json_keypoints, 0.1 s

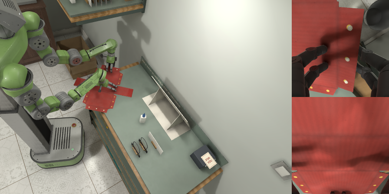R 459 174 817, 8 28 -96, -96 26 0, 126, tips 18 -102 127, 18 105 126, -18 102 129, -18 -103 129. L 524 363 832, -5 -15 -99, 30 94 -16, 49, tips 18 34 147, 18 -32 146, -18 -32 146, -18 32 146. Base. Camera 460 -813 2108, 21 55 -81, 98 -16 15
{"right": {"points": [450.1, 139.8, 931.6, 530.0, 154.6, 817.0, 389.0, 192.9, 816.7], "thumb": [17.9, -101.7, 126.7], "index": [18.4, 105.1, 126.5], "middle": [-18.4, 102.1, 128.7], "ring": [-18.4, -102.5, 128.9]}, "left": {"points": [529.9, 380.9, 950.4, 534.6, 395.1, 826.4, 513.8, 329.9, 837.5], "thumb": [18.4, 33.5, 147.0], "index": [18.4, -31.8, 146.4], "middle": [-18.4, -31.7, 146.5], "ring": [-18.4, 32.5, 146.2]}, "base": [0.0, 0.0, 0.000]}

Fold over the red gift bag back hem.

{"right": {"points": [448.1, 138.2, 925.7, 527.9, 153.5, 811.0, 386.7, 191.2, 810.9], "thumb": [18.4, -100.6, 127.5], "index": [18.4, 102.7, 127.7], "middle": [-18.4, 102.4, 128.4], "ring": [-18.4, -101.6, 129.5]}, "left": {"points": [519.7, 347.7, 957.6, 531.2, 384.6, 839.0, 510.6, 319.9, 836.3], "thumb": [18.4, 31.5, 146.8], "index": [18.4, -31.6, 146.4], "middle": [-18.4, -32.0, 146.5], "ring": [-18.4, 32.8, 147.0]}, "base": [0.1, 0.0, 0.000]}
